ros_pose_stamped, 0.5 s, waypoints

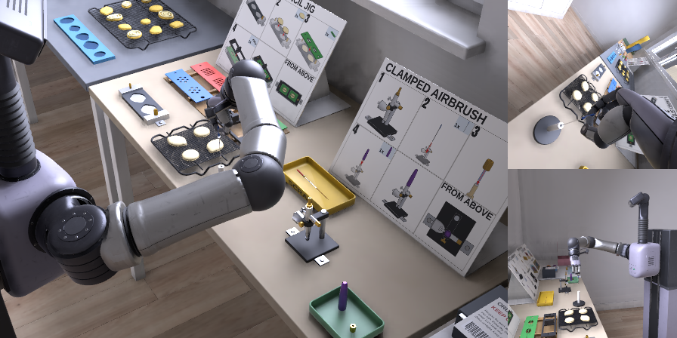R 504 39 169, 0 0 -100, 18 98 0, 0, tips 14 31 90, 16 44 92, 5 37 58, -8 35 51. Base. Camera -240 -892 972, 53 59 -61, 74 -68 -1
pose: {position: {x: 0.5035, y: 0.0391, z: 0.1691}, orientation: {x: 0.090, y: 0.996, z: -0.002, w: 0.001}}
gripper: {position: 0.0000}
thumb: {thumb_x: 0.0145, thumb_y: 0.0313, thumb_z: 0.0903}
index: {index_x: 0.0160, index_y: 0.0435, index_z: 0.0921}
middle: {middle_x: 0.0051, middle_y: 0.0366, middle_z: 0.0579}
ring: {ring_x: -0.0084, ring_y: 0.0349, ring_z: 0.0512}
base: {forward: 0.0000, left: 0.0000, turn_left: 0.000}

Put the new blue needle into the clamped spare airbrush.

pose: {position: {x: 0.5052, y: 0.0109, z: 0.2644}, orientation: {x: 0.158, y: 0.987, z: 0.006, w: 0.006}}
gripper: {position: 0.0003}
thumb: {thumb_x: 0.0146, thumb_y: 0.0332, thumb_z: 0.0896}
index: {index_x: 0.0163, index_y: 0.0416, index_z: 0.0912}
middle: {middle_x: 0.0050, middle_y: 0.0366, middle_z: 0.0578}
ring: {ring_x: -0.0084, ring_y: 0.0349, ring_z: 0.0511}
